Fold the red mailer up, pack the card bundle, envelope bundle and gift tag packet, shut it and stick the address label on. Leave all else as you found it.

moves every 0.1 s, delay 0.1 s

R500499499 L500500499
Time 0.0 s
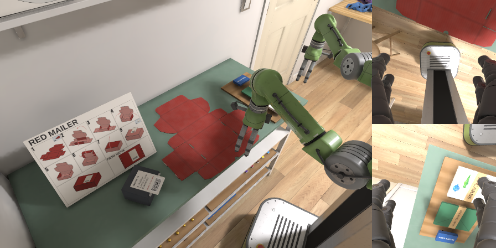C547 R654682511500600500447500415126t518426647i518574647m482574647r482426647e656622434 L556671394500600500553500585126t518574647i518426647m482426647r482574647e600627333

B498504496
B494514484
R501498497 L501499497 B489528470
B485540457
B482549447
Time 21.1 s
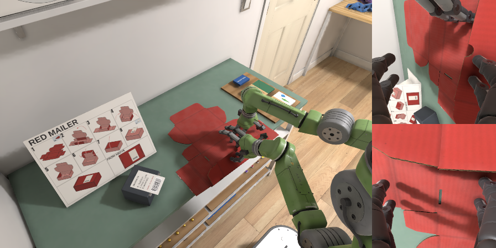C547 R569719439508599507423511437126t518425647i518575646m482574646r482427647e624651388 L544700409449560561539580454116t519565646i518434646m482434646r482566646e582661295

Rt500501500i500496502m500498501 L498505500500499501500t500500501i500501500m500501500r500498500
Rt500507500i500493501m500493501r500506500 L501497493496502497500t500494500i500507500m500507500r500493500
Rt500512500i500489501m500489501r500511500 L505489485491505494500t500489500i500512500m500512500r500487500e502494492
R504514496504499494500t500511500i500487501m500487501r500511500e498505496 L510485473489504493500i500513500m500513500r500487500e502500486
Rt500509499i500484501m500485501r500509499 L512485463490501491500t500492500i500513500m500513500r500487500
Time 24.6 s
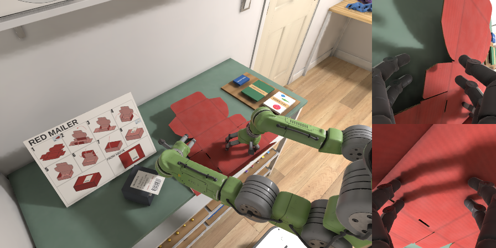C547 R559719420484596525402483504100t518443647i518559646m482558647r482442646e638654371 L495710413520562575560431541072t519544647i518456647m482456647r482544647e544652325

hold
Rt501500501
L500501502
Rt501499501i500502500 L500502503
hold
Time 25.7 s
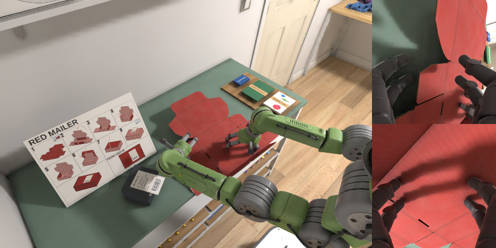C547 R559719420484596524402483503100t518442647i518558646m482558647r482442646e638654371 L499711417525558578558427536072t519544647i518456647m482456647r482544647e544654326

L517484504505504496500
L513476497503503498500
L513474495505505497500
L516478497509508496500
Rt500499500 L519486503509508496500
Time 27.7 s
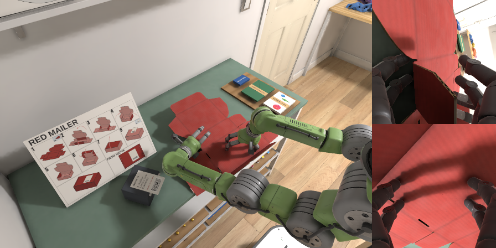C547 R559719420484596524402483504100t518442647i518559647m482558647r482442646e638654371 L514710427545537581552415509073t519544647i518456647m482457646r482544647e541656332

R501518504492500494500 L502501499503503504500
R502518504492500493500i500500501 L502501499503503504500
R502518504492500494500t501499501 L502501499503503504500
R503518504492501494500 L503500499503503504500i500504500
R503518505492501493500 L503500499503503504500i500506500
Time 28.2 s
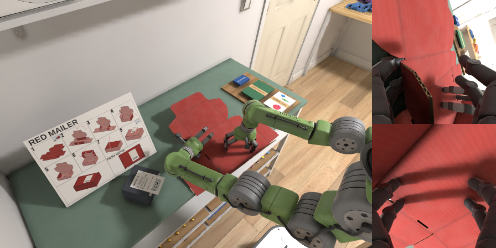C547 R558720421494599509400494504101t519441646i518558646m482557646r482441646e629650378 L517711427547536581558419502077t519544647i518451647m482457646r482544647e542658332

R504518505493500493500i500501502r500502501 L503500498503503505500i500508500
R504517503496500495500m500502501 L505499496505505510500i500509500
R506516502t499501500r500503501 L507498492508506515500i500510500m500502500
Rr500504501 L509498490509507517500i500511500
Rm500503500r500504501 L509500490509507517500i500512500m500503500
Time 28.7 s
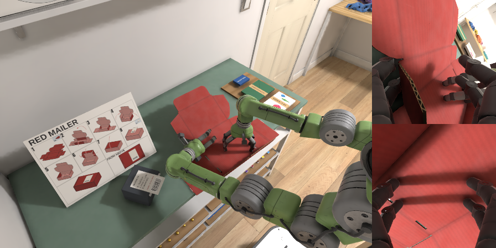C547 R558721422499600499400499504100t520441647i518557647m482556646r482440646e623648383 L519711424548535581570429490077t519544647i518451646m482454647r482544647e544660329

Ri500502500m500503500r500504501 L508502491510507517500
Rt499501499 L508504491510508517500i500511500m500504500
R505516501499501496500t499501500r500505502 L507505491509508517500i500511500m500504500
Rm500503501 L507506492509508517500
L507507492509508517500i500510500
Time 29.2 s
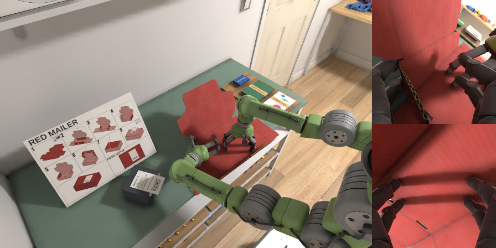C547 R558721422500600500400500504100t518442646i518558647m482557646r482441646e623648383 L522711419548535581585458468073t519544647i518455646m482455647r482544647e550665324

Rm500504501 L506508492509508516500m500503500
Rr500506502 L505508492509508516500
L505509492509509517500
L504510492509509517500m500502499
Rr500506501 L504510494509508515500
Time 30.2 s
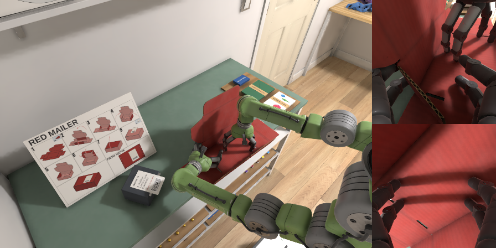C547 R558721422500600500400500504100t518442647i518559647m482558647r482441646e623648383 L525715412550534580582511444071t519544647i518457646m482457647r482544647e553670320

L502508499500500501500m500499500
L501513498
Ri500500501r500506502 L501515498500500501500i500508500
L501516498
L501517497499501502500i500507500
R503515501i500498500 L501516498499501502500i500506500
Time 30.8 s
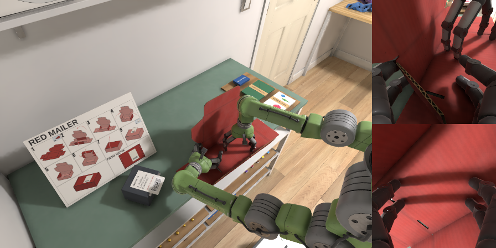C547 R558721422500600500400500505102t518442647i518560647m482560647r482443647e623647383 L525717412549533581582513445071t519544647i518458647m482456646r482545646e552670320

R502504501499500497500i500497500r500504501
R503492503500499498500i500496500m500499500 Li500506499
R511483513501494497500i500495501r500500501 L503516497r500497501
R522479524503488496500i500499500m500497500r500496499 Li500505499
R529484531503484495500 Lr500494502
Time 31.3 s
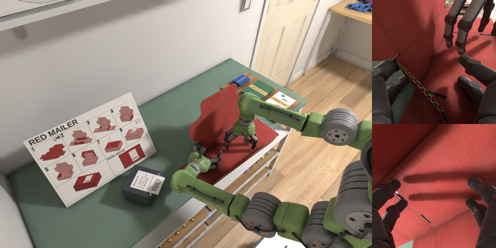C547 R561717424503600501400503501099t518442647i518558647m482560646r482447648e624646383 L524717413550533580582511444071t519544647i518458647m482456646r482548646e552670321

R532489535503483494500
R532492536504483494500r500498499 Li500505499r500494502
R532492536504483494500
R532492535504483494500
R533492535504483494500 Lr500494501
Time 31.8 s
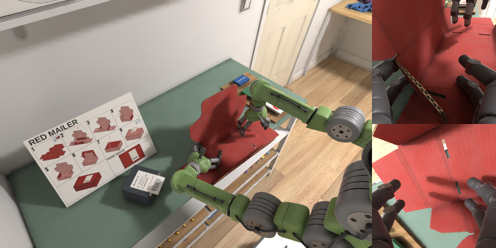C547 R579710442510599509405513470099t518442647i518558647m482559646r482442647e630646386 L525717412550533580582510444072t519544647i518456646m482456646r482546647e551670321

R532492535504483494500
R530493536504484494500 Lr500494501
R517494539504486495500 Lr500493501
R502494542503490496500 Li500506500
R485497542503495498500
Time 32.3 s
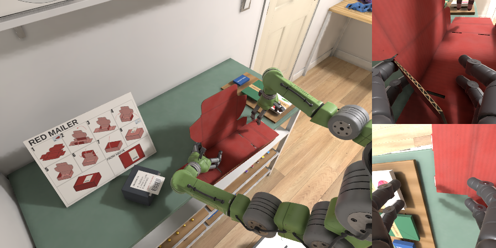C547 R595706462515597520420524444099t518442647i518558646m482559646r482442646e634648391 L525717412550533580582510444073t519544647i518456646m482456646r482545647e551670321

R472499540503498499500
R466500533502499500500
R464501522501500502500 Lr500493501
R469505502500500506500
R477510484497500509500 Lr500492501
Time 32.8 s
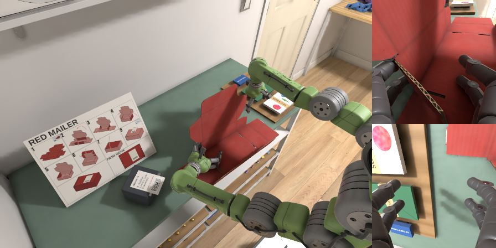C547 R583705481516596522424527441099t518442647i518558646m482559646r482442646e621641407 L525717412550533580582510444072t519544647i518456647m482456646r482546647e551670321

R492517477493500512500 Lr500491501
R504520478490500514500
R512516476492500511500 Lr500491500
R515509472495500506500 Lr500491500
R513505467496500502500 Lr500491500
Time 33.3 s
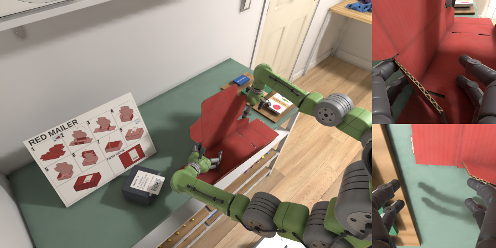C547 R580713470496599512421504439099t518442647i518558646m482559646r482442646e628647402 L525717412551533580582510444072t519544647i518457647m482456646r482545647e551670321

R508504465497500500500 Li500504500r500491500
R498502465i500501500
R489502467 Lr500490501
R480501472
R474501477
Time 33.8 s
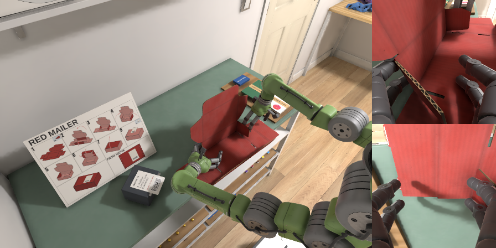C547 R582714451494599509421501439099t518442647i518557647m482559646r482442646e635650388 L525717412550533580582510444072t519544647i518456647m482456646r482545646e551670321

R472501485
R475502492
R484501497 Li500505499
R494501500499500500500m500502500 Lr500490500
hold
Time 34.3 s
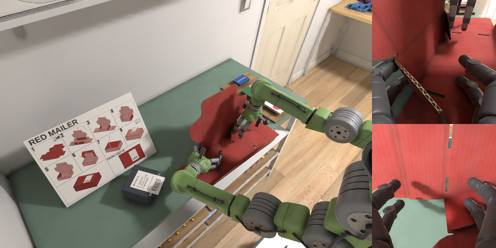C547 R570714444495600508421501439100t518442647i518558647m482557647r482442646e630649387 L525717412550533580582510444073t519544647i518456647m482456646r482545647e551670321

hold
Rm500502499
Li500506500
R498501501 Li500507500
R497502502
R497502502m500502500 Lr500490500
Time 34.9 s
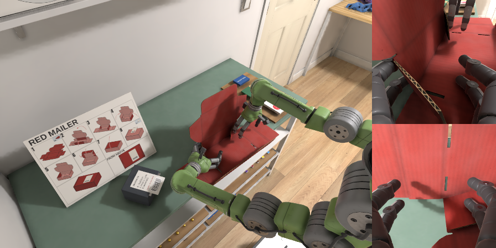C547 R570714444495600507421500439100t518442647i518558647m482558646r482442646e630649388 L525717412550533580582510444074t519544647i518455646m482456646r482544646e551670321

hold
hold
R494501505 Li500507500r500489501
R492501507
R504501505499500499500 Li500508500
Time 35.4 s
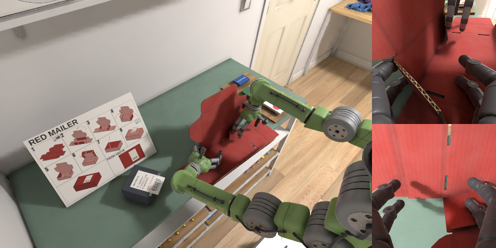C547 R569714445495600507421500439100t518442647i518558647m482559646r482442646e628649389 L525717412550533580582510444074t519544647i518455647m482456646r482544646e551670321

R521500501498500498500m500499500 Li500508499
R537500498496500497500
R545499498495500495500 Lr500488500
R547498504495500492500
R546496511495501489500
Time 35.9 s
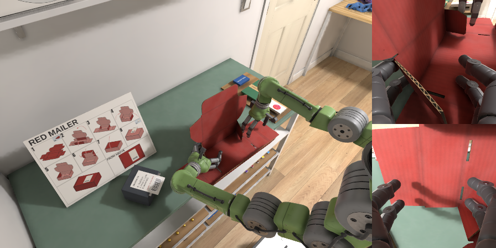C547 R583714445499600502421500439100t518442647i518558647m482559646r482442646e635649387 L525717412551533580582510444072t519544647i518456646m482456646r482544647e551670321

R545495515495501486500
R544494515494501485500 Lr500489500
R543495504493501486500
R542498489493501488500 Li500507500
R538502475492501490500
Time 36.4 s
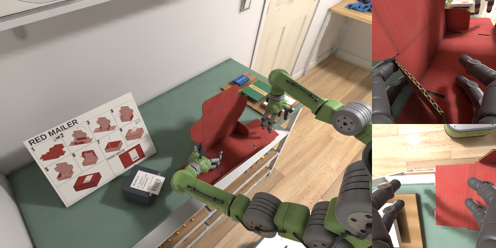C547 R608711449520598492421511439100t518442647i518558647m482559646r482442646e638644391 L525717412550533580582510444072t519544647i518457646m482456646r482545646e551670321

R533503467492501491500 Li500506500r500488500e506509496
R529504464492501493500
R522506464491501495500
R502510470492500500500
R482512479495500505500
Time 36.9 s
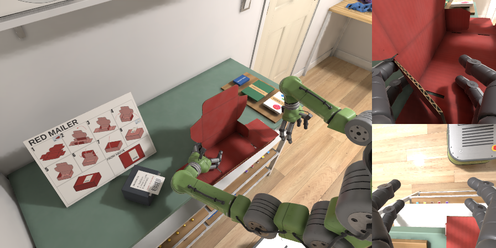C547 R626712431532592478422512439100t518442647i518558647m482559646r482442646e646647381 L525717412550533580582510444072t519544647i518456647m482456646r482544646e552671320

R475509494498500506500
R476504508502500506500
R478500515504500506500
R481498517505500505500
R484497517506500505500
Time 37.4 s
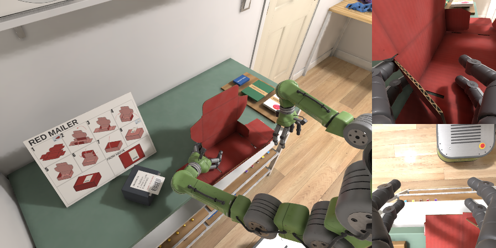C547 R615715430522595478421504439100t518442647i518558647m482558646r482442646e645650381 L525717412550533580582510444072t519544647i518456647m482456646r482544646e552671320

R485496515506500505500 Lr500489501
R482495513506500506500
R478496511507500507500
R473499509508500508500 Li500506500
R470502505508500509500
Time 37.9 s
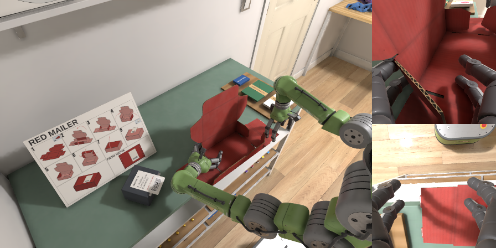C547 R606713438512599489421503439100t518442647i518558647m482558647r482442646e643651383 L525717412550533580582510444072t519544647i518456647m482456646r482544647e552671320

R472505501506500507500
R476508496504500505500 Lr500489500
R475510491503500503500
R474512487502500502500
R474511484
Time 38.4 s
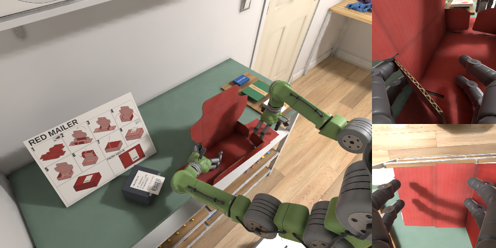C547 R591716437501600499421500439099t518442647i518558647m482558647r482442646e641655380 L525717412550533580582510444072t519544647i518456647m482456646r482544647e552671320

R477509481
R482506481
R487504484
R493502491
R497501497i500502500
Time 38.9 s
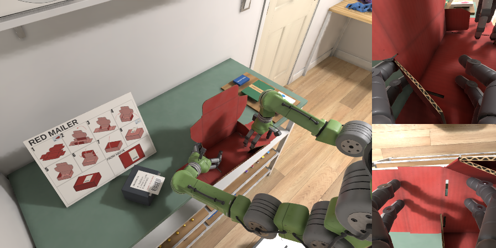C547 R581719428500600501421500439098t518442647i518557647m482558646r482442646e639656378 L525717412550533580582510444073t519544647i518456647m482456646r482544647e552671320

Ri500503500
Lr500490500
Ri500502499
R503498507
R509493517500501500500
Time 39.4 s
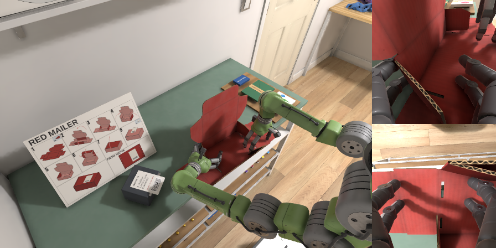C547 R580719427500600500421500439100t518442647i518558647m482558646r482442646e639656378 L525717412550533580582510444073t519544647i518456647m482456646r482544647e552671320

R517489526
R525486532500501499500
R533487530499501500500i500499500
R541491523 Li500507499
R546495518499500501500i500499501e518508496 Le504503498
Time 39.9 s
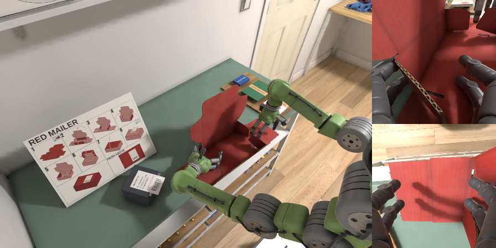C547 R592713439499600500420499440101t518442647i518559646m482558646r482442646e642654381 L525717412550533580582510444072t519544647i518456647m482456646r482544647e552671320

R547498516498500503500e518509496
R547504516496500507500e518506498 Li500506499
R547510516493501512500e517504503
R543516514491501516500e515506509 Le505504497
R538521512490501518500 Li500506500
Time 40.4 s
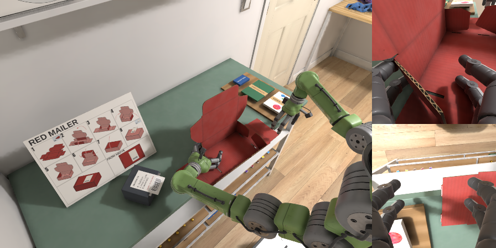C547 R618713448486599493421485441100t518442647i518559647m482558646r482442646e652657380 L525717412550533580582510444072t519544647i518456646m482456646r482544646e552671320

R527526510490502519500
R513531506490503519500
R502534503491503519500
R496535501492504520500
R493537498491504520500
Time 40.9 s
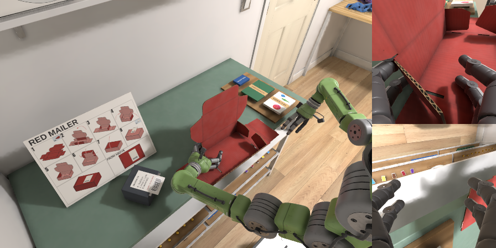C547 R630728451451584477432446450100t518442647i518558647m482558646r482442646e659662390 L525717412550533580582510444073t519544647i518456646m482456646r482544646e552671320

R491539495490504519500
R485533491491504516500
R479525486493503512500
R475513484496502507500
R475500484
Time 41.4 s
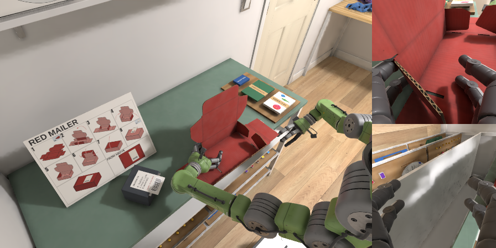C547 R623744447425558469453419465100t518442647i518558647m482558646r482442646e663668402 L525717412550533580582510444073t519544647i518456646m482456646r482544646e552671320

R482487488
R492475495501500499500
R497469500502499498500
R498468501504499496500
R496467500505499495500 Li500507500
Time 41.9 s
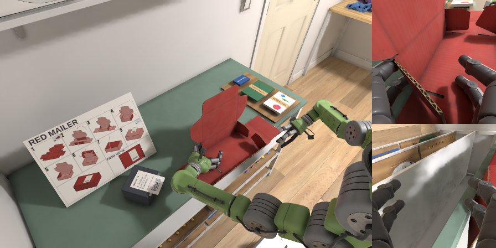C547 R616736442424558470453419465100t518442647i518558647m482558646r482442646e660667392 L525717412550533580582510444073t519544647i518456646m482456646r482544646e552671320

R494466499506498495500
R492468497507498494500m500501500
R489470495507498494500
R486471493506497494500m500502500
R484471493506497494500
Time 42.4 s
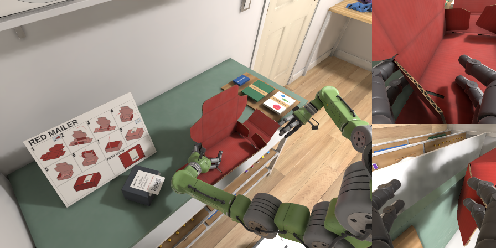C547 R614718441432570477445431454100t518442647i518558647m482557647r482442646e658660380 L525717412550533580582510444072t519544647i518456647m482456646r482544646e552671320

R480473495508497494500e496495486 Le504503497
R476476498509496493500e496501491 Le504502498
R472480502508497493500m500502500
R470485505506498493500 Li500507500
R470488506502501493500m500502499
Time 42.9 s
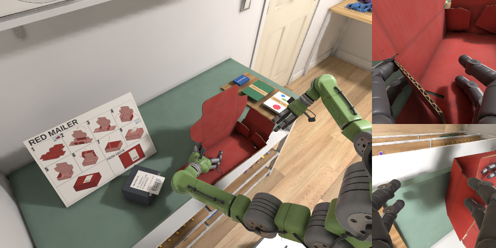C547 R603704439443581485439447441100t518442647i518558647m482558647r482442646e655658374 L525717412550533580582510444073t519544647i518456647m482456646r482544646e552670321

R470490505498504491500e487497516 Le504503498
R474492502493507489500e485495518
R480494499488510489500e485490518
R484495497486512488500i500501499m500499500e485489519
R486496496486512488500e485487518 Lr500490501e507511496
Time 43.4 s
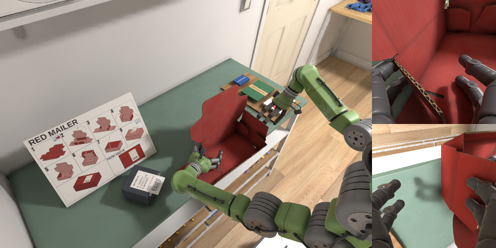C547 R590699441457589482425454452099t518442647i518557647m482559646r482442646e648655383 L525717412550533580582510444072t519544647i518456647m482456646r482544646e551669321

R490498498489509491500e489488513
Ri500503499
hold
Ri500503500
R498501500i500503500
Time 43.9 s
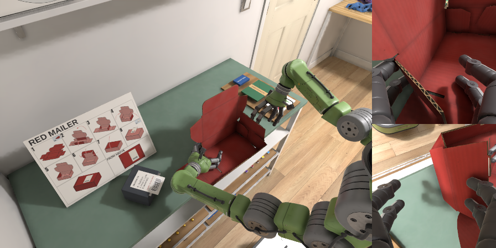C547 R587697439465590474415458468099t518442647i518557646m482558646r482442646e644650389 L525717412550533580582510444072t519544647i518457647m482456646r482544647e552670320

R497501494497504500500i500503500 Li500506500
R496501486493511499500e504505491 Le504504497
R496501480490515498500e506508487
R496501477489516498500e507511485 Le505504497
R494502476489516499500e507512485 Lr500490500e505503498
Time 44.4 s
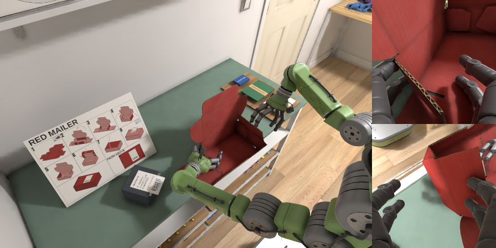C547 R586697432462587470411457488099t518442647i518558646m482558646r482442646e645652385 L525717412550533580582510444072t519544647i518456647m482456646r482544647e552670320

R491504476488515499500e506508485 Li500506499
R490506476488514499500 Li500506499r500490500
R490508477489512500500
R491512480491507502500i500502500
R492515485493503504500
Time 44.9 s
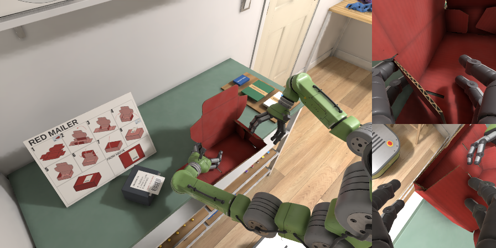C547 R582700419453581464412458521101t518442647i518560646m482558646r482442646e649656377 L525717412550533580582510444073t519544647i518456647m482456646r482544647e551670321

R490515495496500504500i500500501
R488512505i500498500
R486507511500500499500m500498501
R485504513501500497500i500498500
R486503512502500496500
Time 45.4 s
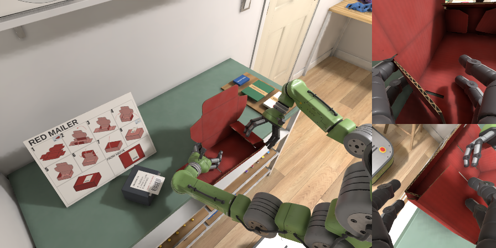C547 R576704419449577461414455524100t518442647i518558646m482559646r482442646e648659378 L525717412550533580582510444073t519544647i518455646m482456646r482544646e551670321

R486503510503500495500
R488502507502500496500m500497501 Lr500491500
Rt501500500
Rt501501500
Rt500502500 Li500507500
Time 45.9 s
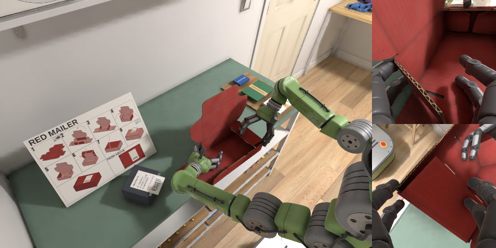C547 R572705423453580463412459522102t519440646i518558647m482557647r482442646e644658382 L525717412550533580582510444073t519544647i518456646m482456646r482544646e552670321

Rt500503500
R497504500502500496500t500501500i500495500m500495500r500506500 Lr500491501
R496507498506500491500
R496507497509500488500i500495500r500506500
R497507497508500489500i500495500m500495500r500506500
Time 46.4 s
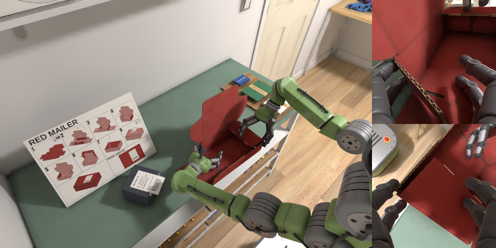C547 R571706422460586469409465520097t519441646i518554646m482556646r482447646e643658382 L525717412550533580582510444072t519544647i518456647m482456646r482544647e551670321

R498507498507500490500i500495500m500495500r500506500
R498507499507500490500i500495500m500494500r500506500
R499506499507500491500i500495500r500506500
R499506498506500492500i500495500m500494500r500506500
R499506498505500492500i500495500m500494500r500505500
